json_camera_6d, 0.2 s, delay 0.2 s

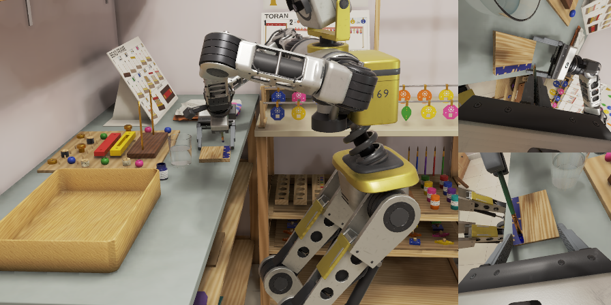R -40 -22 1938, 0 87 -50, -100 2 4, 89. L -22 -76 1834, 4 37 93, -1 -93 37, 5. Base. Camera 591, -4 -95 -31
{"right": {"position": [-0.040, -0.022, 1.938], "rotation": [-0.050, -0.497, -0.866, -0.999, 0.025, 0.044], "gripper": 0.089}, "left": {"position": [-0.022, -0.076, 1.834], "rotation": [-0.999, 0.027, 0.036, -0.012, -0.927, 0.375], "gripper": 0.005}, "base": [0.000, 0.000, 0.000]}

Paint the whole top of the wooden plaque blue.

{"right": {"position": [-0.040, -0.022, 1.938], "rotation": [-0.050, -0.497, -0.867, -0.999, 0.024, 0.043], "gripper": 0.079}, "left": {"position": [-0.021, -0.064, 1.836], "rotation": [-0.999, 0.025, 0.044, -0.006, -0.927, 0.375], "gripper": 0.000}, "base": [0.000, 0.000, 0.000]}
